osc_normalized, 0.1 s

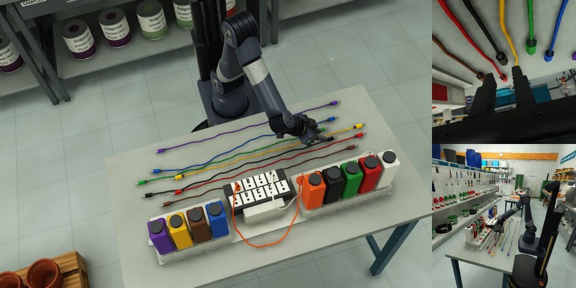R 404 257 57, -1 71 -71, -100 -1 0, 24. Base. Camera 1222 -237 1443, -55 7 -83, 27 96 -10

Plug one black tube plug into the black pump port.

[0.006, 0.070, -0.052, 0.004, 0.005, 0.018, 0.56, 0.000, 0.000, 0.000]
